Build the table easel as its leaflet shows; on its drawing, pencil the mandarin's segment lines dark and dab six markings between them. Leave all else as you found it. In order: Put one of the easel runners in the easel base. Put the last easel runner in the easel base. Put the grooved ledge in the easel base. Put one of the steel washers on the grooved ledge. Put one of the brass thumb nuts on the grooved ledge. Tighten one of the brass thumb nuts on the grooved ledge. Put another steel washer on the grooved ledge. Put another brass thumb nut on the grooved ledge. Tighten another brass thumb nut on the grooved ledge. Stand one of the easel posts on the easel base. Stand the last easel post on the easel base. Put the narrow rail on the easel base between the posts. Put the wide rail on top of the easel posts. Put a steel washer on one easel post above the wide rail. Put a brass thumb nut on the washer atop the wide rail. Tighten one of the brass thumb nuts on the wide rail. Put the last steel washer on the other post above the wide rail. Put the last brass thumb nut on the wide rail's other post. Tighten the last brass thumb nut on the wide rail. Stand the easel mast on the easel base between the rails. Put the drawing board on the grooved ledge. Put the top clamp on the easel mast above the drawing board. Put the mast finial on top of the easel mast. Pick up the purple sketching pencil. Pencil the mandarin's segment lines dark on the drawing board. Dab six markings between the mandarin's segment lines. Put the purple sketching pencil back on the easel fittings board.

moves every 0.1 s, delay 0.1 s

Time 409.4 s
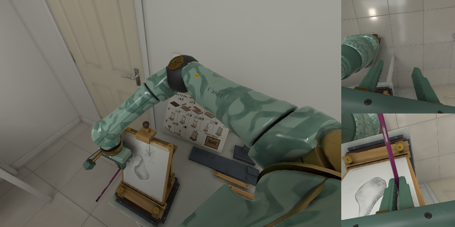C542 R451635319500600500410500543006e510540332 L372602239500600500429500571054e379550167 E465542

R503492502
R503492502
R502492502
R501492502
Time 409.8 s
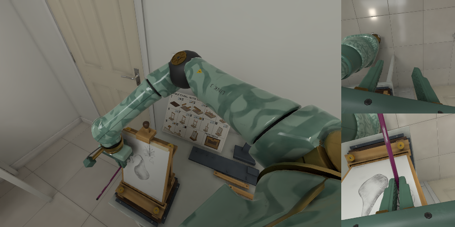C542 R452632319500600500410500543006e511538333 L372602239500600500429500571054e379550167 E465542

hold
R500498500
R499498496
R497499493
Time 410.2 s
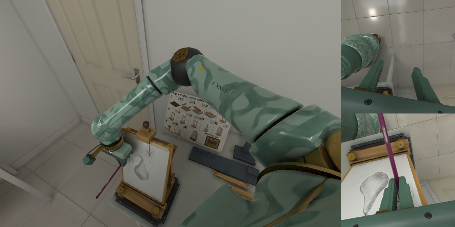C542 R452630320500600500410500543006e512536333 L372602239500600500429500571054e378550166 E465542

R494507494
R492516497
R491520498
R492519499
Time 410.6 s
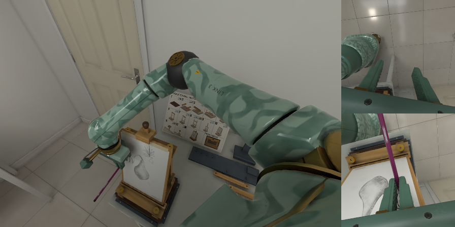C542 R450633318500600500410500543006e509539332 L372602239500600500429500571054e378550167 E465542

R496512502
R500505504
R502501503
R503500503
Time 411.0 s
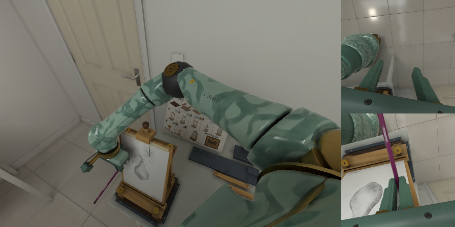C542 R448639318500600500410500543006e507544330 L372602239500600500429500571054e379550166 E465542

R504498501
R505495500
R506493500
R506493501
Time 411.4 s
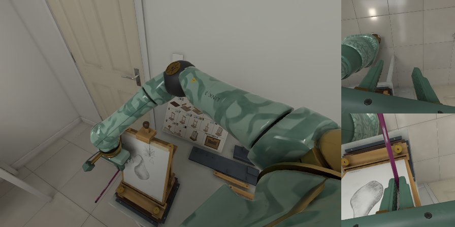C542 R449638319500600500410500543006e508543331 L372602239500600500429500571054e379550167 E465542

R505493501
R505493501
R504493501
R504492501
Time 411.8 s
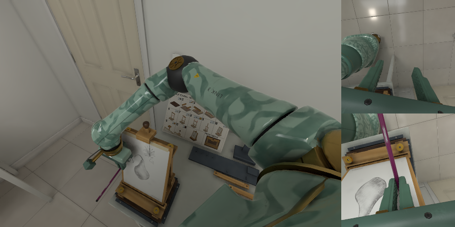C542 R451636319500600500410500543006e510540332 L372602239500600500429500571054e379550167 E465542

R503492501
R503492502
R502492502
R501492502
